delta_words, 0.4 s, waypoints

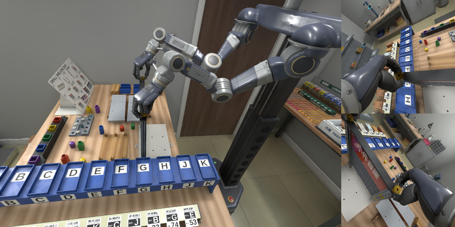R -116 419 848, 0 100 0, -81 0 -58, 20, tips 14 29 124, 24 63 125, 6 64 125, -10 43 56, -22 42 51. L -68 420 533, 0 100 0, 82 -1 57, 20, tips 16 -29 124, 24 -65 125, 6 -64 125, -9 -41 57, -21 -41 51. Base. Camera 1610, 6 61 79, 100 -10 0

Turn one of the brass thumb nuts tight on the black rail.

R left 1 down 1 cw 47 close 15t503511497i499494498m500494498r500499501l500500500 L near 1 cw 47 close 16t500479493i498512496m499510496r499498499l500500500 B500500500
